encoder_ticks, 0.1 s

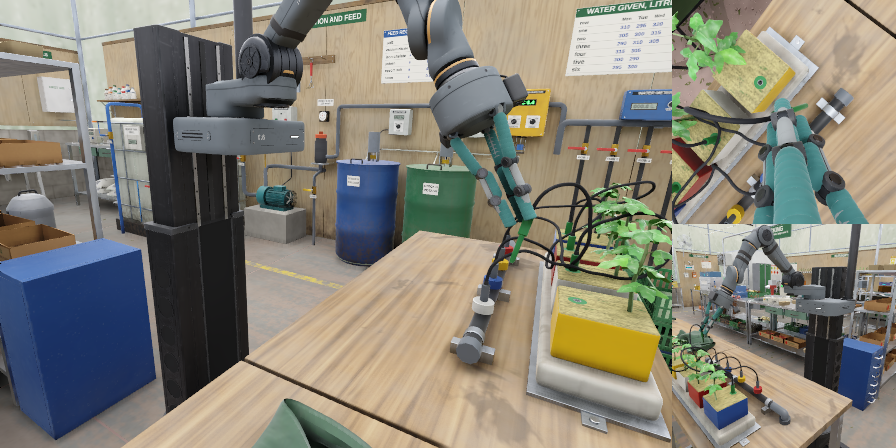R joints 18 -10 38 111 89 -5 -86, 709 -145 213, 50 -15 -85, -18 -98 7, 15. Torso joints 864. Base. Camera 724 -691 320, -46 85 -25, 87 49 2
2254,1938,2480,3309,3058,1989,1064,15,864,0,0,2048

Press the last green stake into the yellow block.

2396,1789,2531,3217,2998,2078,1111,0,863,0,0,2048
